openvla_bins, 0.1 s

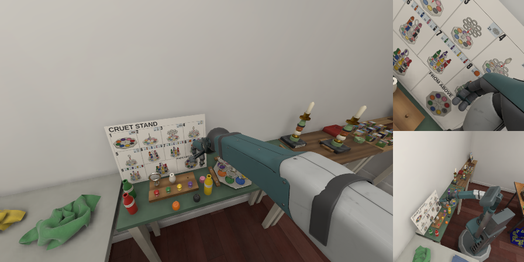R 10 129 602, -1 79 61, -36 -57 73, 44, tips 15 18 125, 24 76 125, 6 76 125. Base. Camera 570, 0 -83 -55

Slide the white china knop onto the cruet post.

115 131 126 129 120 117 116 128 128 128 128 128 128 128 128 128 128 128 128
